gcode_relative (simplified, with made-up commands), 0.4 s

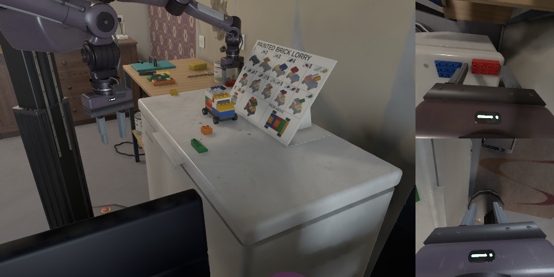R 361 -230 123, 0 0 -100, -50 -86 0, 38. L 457 664 26, 0 0 -100, 72 70 0, 76. Base. Camera 802 -813 475, -27 84 -46, 95 31 0

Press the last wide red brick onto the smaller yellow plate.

T2 G91 G1 X-0.4 Y-0.4 Z-6.7 A0.0 B0.0 C0.0 S51.6
